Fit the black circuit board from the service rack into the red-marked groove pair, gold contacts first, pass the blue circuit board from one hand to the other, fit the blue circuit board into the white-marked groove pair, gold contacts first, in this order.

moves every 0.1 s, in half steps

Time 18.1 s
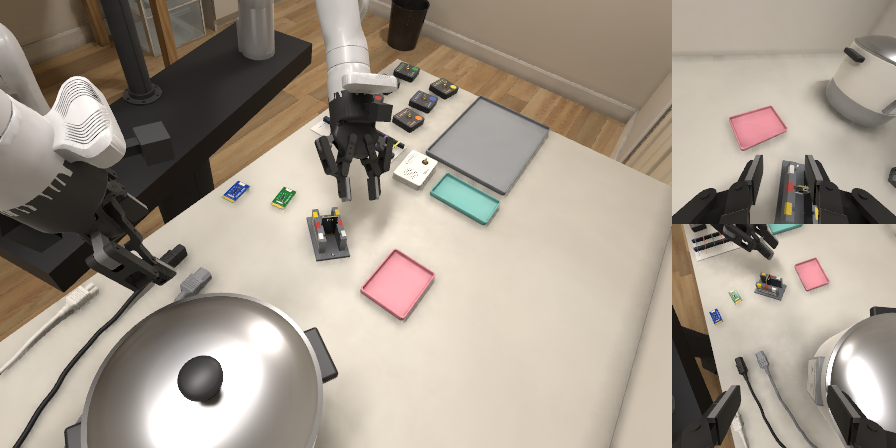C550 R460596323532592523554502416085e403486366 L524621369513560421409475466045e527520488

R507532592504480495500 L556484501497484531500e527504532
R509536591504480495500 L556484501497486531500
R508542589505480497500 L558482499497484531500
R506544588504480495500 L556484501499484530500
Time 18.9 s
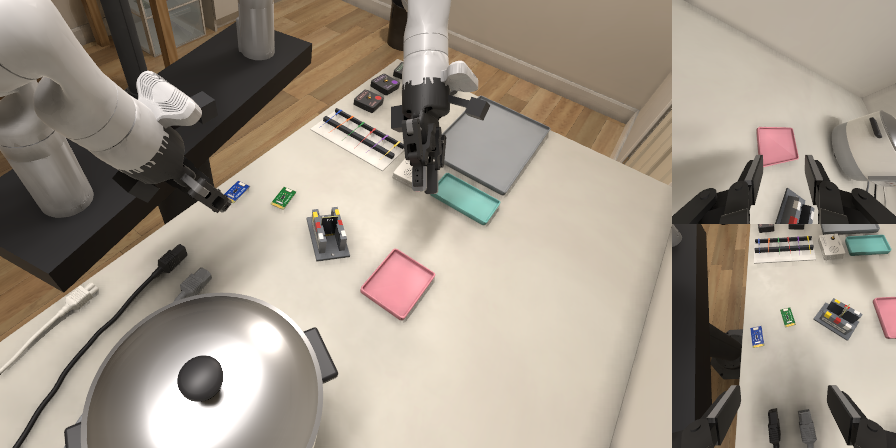C550 R464616363529588538577502436085e404486369 L549614369504561421442437448045e532520495

R505556579504482495500 L555484499499484530500
R505558579504484495500 L555484499497484531500
R507560575502484496500 L556486501497484531500
R507558570502484496500 L553486500498486528500
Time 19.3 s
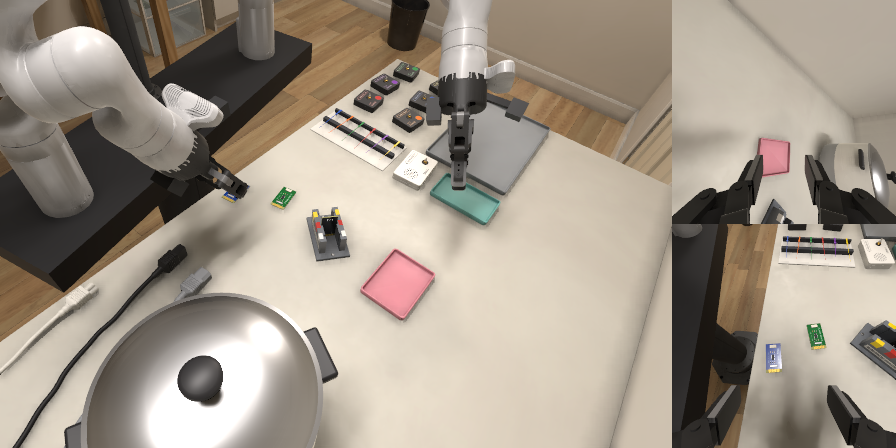C550 R465629380526586544585501448085e413489363 L562611369499560420466425444045e532521493

R505548557502488496500 L543488500497490521500
R503536539502492496500 L527494501500492514500
R502518521 L513498501501496509500
hold
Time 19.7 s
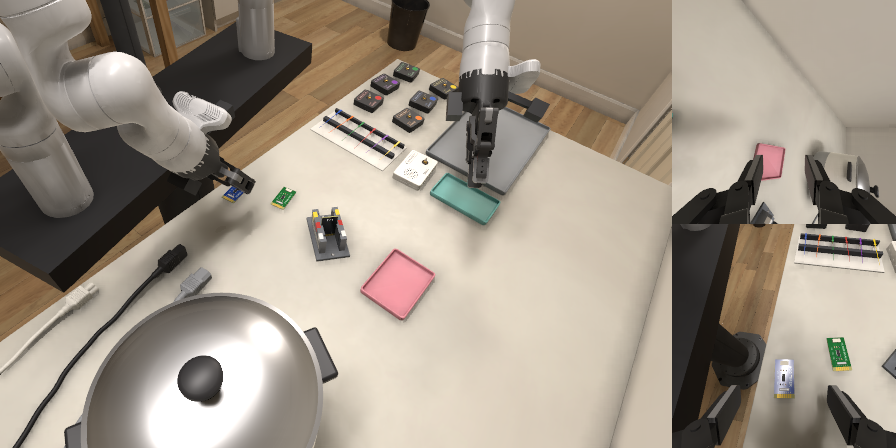C550 R466636388525585547588500452085e420494356 L567609369497560420476422443045e533523492

R502500499
R502500499500500500500
hold
hold
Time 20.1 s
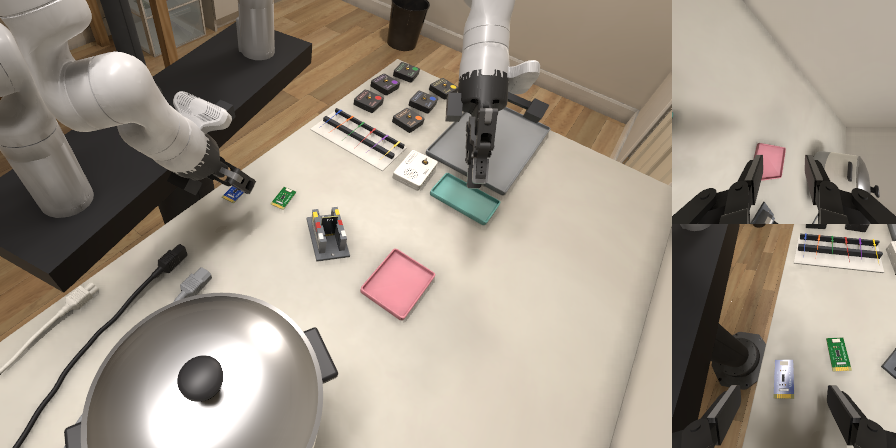C550 R466636388525585547588500452085e420494356 L567609369497560420476422443045e533523492

R501520502500500500460
R501540502500502500460
R498542501500502500460e534532457 L502500499
R500530500
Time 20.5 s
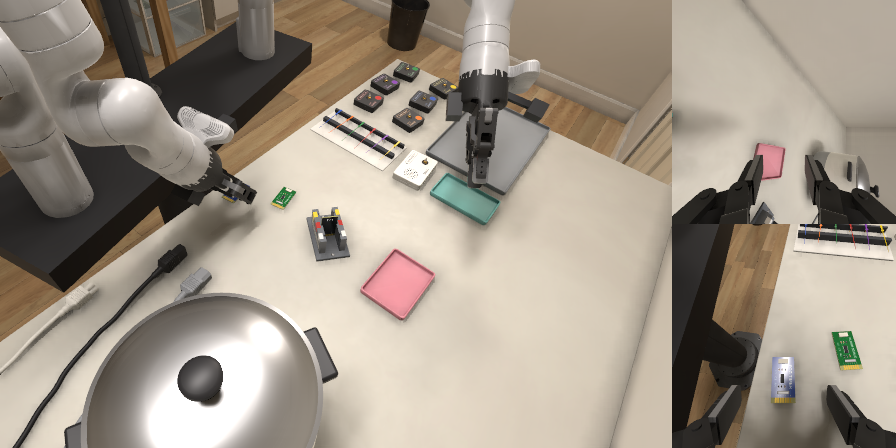C550 R466643388526585546588500452080e426499349 L567609369497560420476422443045e533523492

R498516501500500500500
R498504501500500500470
hold
hold
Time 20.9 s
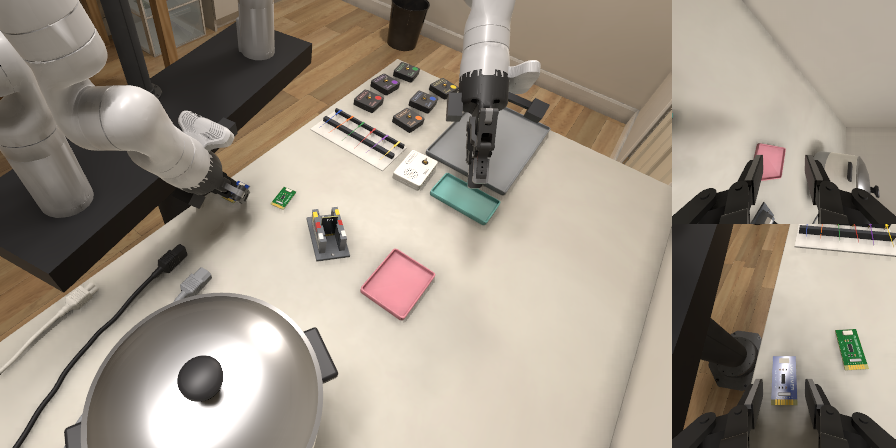C550 R466645388526585547588500452045e427500347 L567609369497560420476422443045e533523492

hold
hold
hold
hold
R500500500500500500460
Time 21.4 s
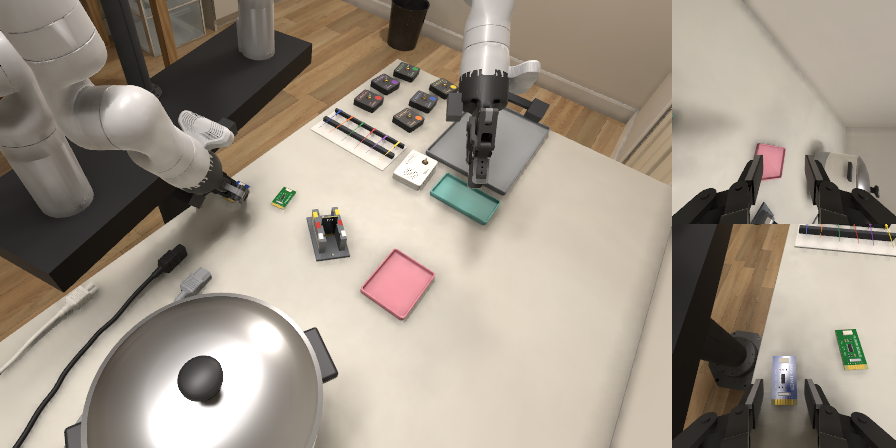C550 R466644388526585546588500452041e427500347 L567609369497560420476422443045e533523492

R500500500500500500460
R500500500500500500464
hold
hold
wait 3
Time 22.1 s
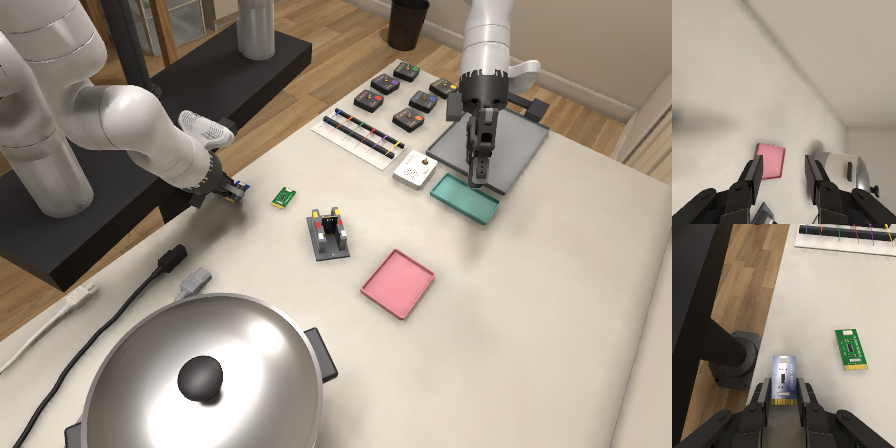C550 R466644388526585546588500452026e427500347 L567609369497560420476422443045e533523492

R515480494495502496500 L500500500499496503500
R531458489492506491500 L500500500498494508500
R551446482487506487500 L500498500499494513500
R570444474483508485500 L503502501498492516500
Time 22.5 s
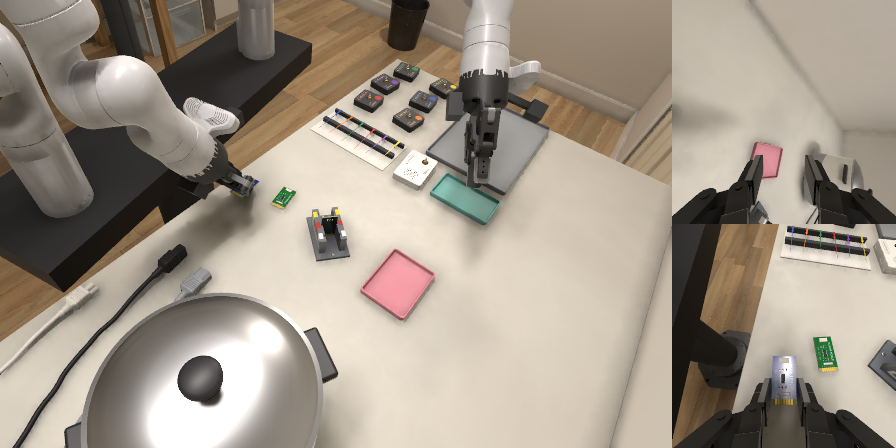C550 R473637385532586540586491449026e421494355 L567609369497559419483420442045e533523492

R585454471482510484500 L497502499498490518500
R590468468482510484500 L500502500499490520500
R596474466484508484500 L502498499499490520500
R597472468483508482500 L501500502497488521500
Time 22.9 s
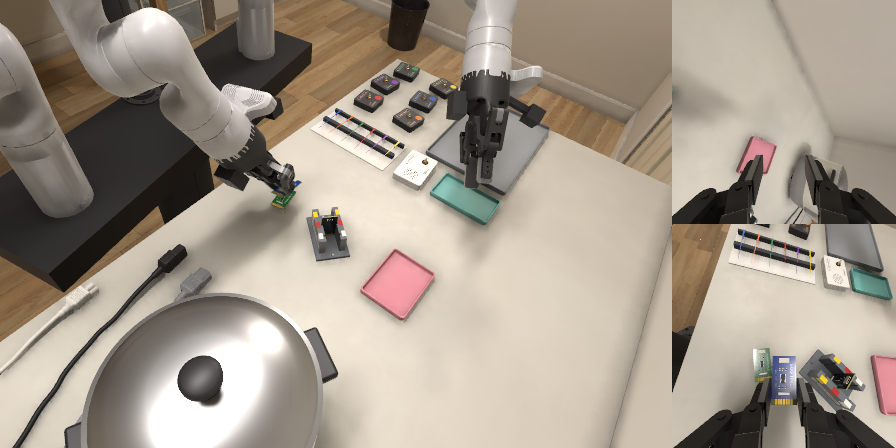C550 R492628379545586526580475446026e419491363 L567609369494558418499418442045e534524492

R594474467482510484500 L500500500497488521500
R590474468483510485500 L501502502499490520500
R574480474487508487500e517508493 L502500499498492516500
R556486479490506490500e512510482 L500500500498494511500
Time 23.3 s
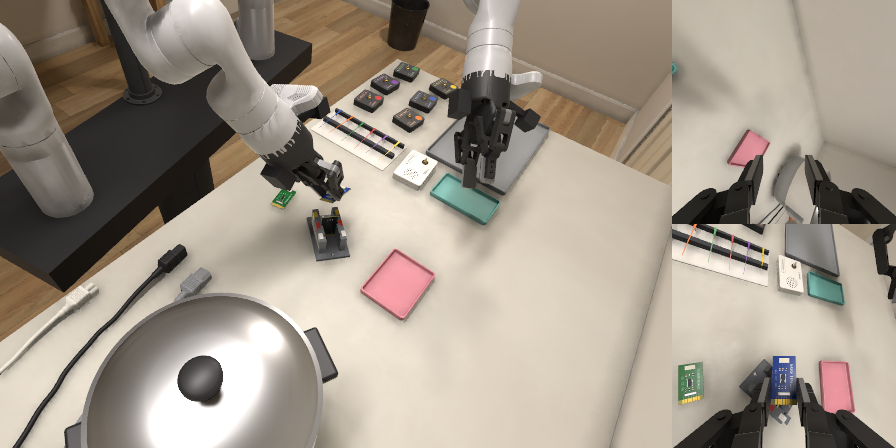C550 R512623372555583512573460445026e423492363 L567609369492555417516419444045e535525492

R546486483492504491500e507512471 L497498499500496510500
R546488483492504491500e506518452 L500500500500496510500
R562484477488506489500e511528434 L499500498499494513500
R579478470487508487500e524532443 L500502500500490517500
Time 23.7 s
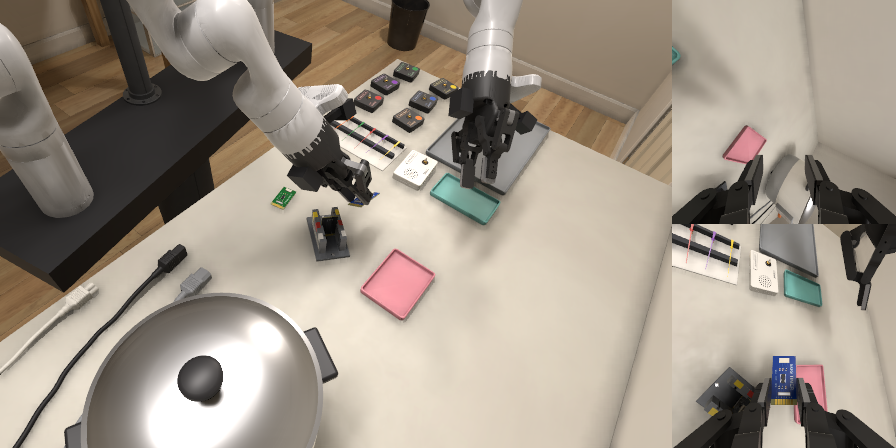C550 R523620368561579504568450446026e426496354 L567609369491554416526420446045e536526492

R590474468485508486500e535532462 L500498500498490518500
R592474469484508484500e544532475 L500500500499490520500
R594474467482510484500e549532486 L500502500499490520500
R592474469482510484500 L499500498498492518500
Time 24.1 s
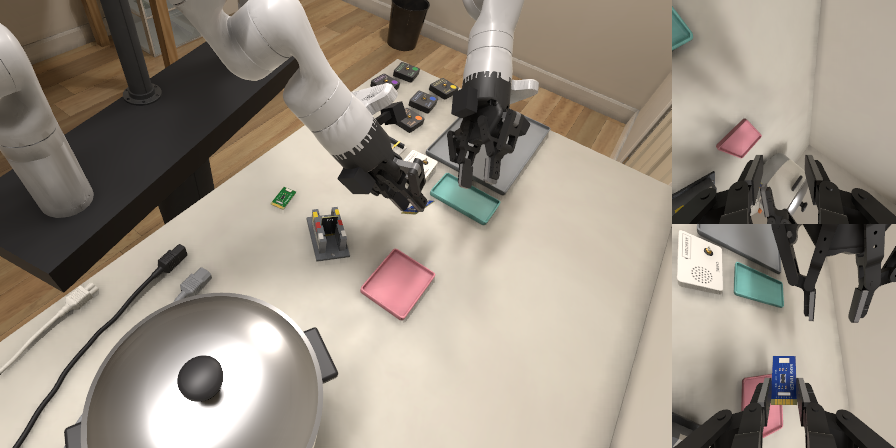C550 R544615360569571490558437448026e435503349 L567609369490552415542425449045e537527493

R578478476485508486500 L500500500499494513500
R558484482489506488500 L501498502498494508500
R534492489493502493500 L500498500499496506500
R512496497 L500500500
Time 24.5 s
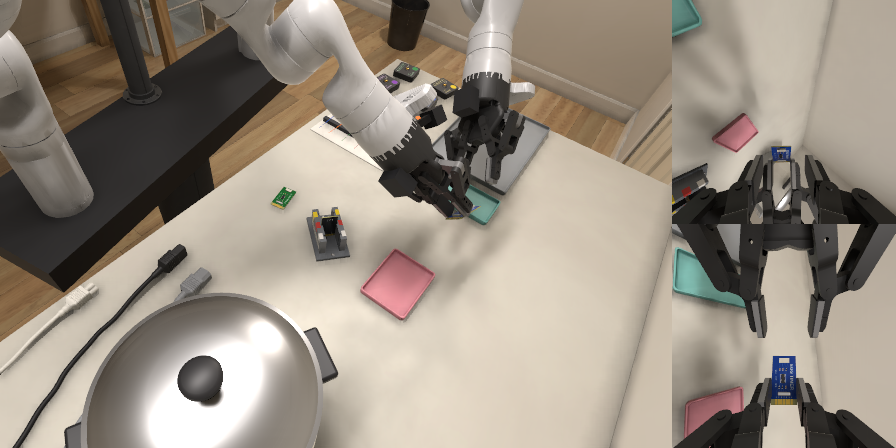C550 R557611356574564481550428451026e442508349 L567609369490550414550428452045e537527493

hold
hold
L500510486500502500500
L498520472501502502500
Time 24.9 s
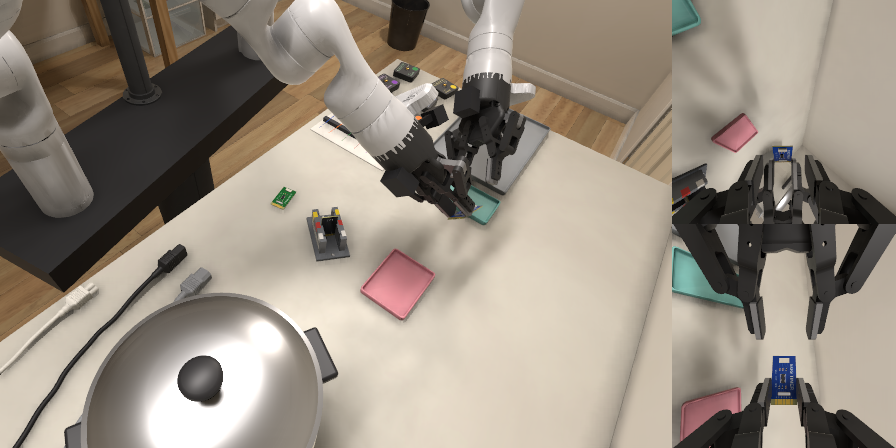C550 R557611356574564481550428452026e442507349 L567609368489550414549428451045e538528492

R500502500 L496524469501502502500
L498516472498502501500
L499514477
L494514477
